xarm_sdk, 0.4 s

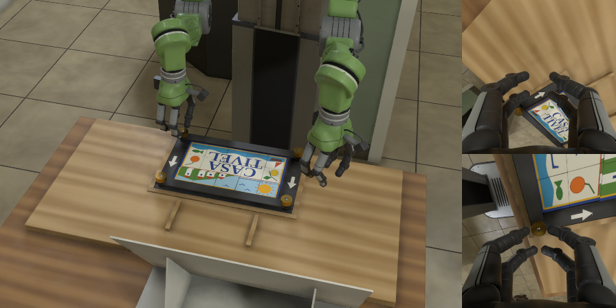R 348 -130 60, 0 0 -100, 100 -8 0, 27, tips 17 -22 147, 18 22 147, -18 11 143, -18 -10 143. L 440 268 119, 0 0 -100, 86 -51 0, 31, tips 19 24 146, 18 -24 147, -18 -24 147, -18 24 147. Base. Camera 1394 403 1004, -70 -26 -66, -35 94 1
right.set_servo_cartesian([348.4, -130.4, 59.8, 179.7, 0.2, 85.7])
right.set_gripper_position(183)
right.move_thumb(17.5, -21.7, 146.6)
right.move_index(18.4, 21.5, 146.5)
right.move_middle(-18.4, 10.7, 142.6)
right.move_ring(-18.4, -10.2, 142.9)
left.set_servo_cartesian([440.5, 267.7, 119.3, 180.0, 0.0, 59.6])
left.set_gripper_position(212)
left.move_thumb(18.8, 23.7, 146.3)
left.move_index(18.4, -23.7, 146.6)
left.move_middle(-18.4, -23.6, 146.7)
left.move_ring(-18.4, 23.5, 146.9)
base.move(0.0, 0.0, 0.0)

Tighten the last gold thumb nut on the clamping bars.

right.set_servo_cartesian([366.5, -157.3, 87.3, 179.7, 0.1, 85.1])
right.set_gripper_position(217)
right.move_thumb(18.1, -24.8, 146.8)
right.move_index(18.4, 23.5, 146.4)
right.move_middle(-18.4, 22.3, 145.7)
right.move_ring(-18.4, -23.0, 146.5)
left.set_servo_cartesian([440.6, 267.7, 119.4, 180.0, 0.0, 59.6])
left.set_gripper_position(215)
left.move_thumb(18.8, 23.8, 146.3)
left.move_index(18.4, -23.6, 146.6)
left.move_middle(-18.4, -24.0, 146.8)
left.move_ring(-18.4, 23.9, 147.0)
base.move(0.0, 0.2, 0.0)
